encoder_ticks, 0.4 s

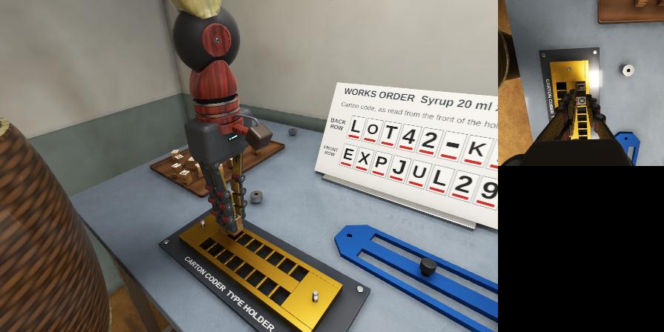R joints 45 17 48 106 2 9 -113, 310 -277 70, 0 0 -100, 91 -41 0, 19. Torso joints 410. Base. Camera -24 -451 370, 81 33 -49, 32 -94 -9
2560,2241,2596,3254,2069,2148,764,19,410,0,0,2048

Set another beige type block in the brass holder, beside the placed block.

2559,2246,2596,3251,2068,2149,766,11,410,0,0,2048
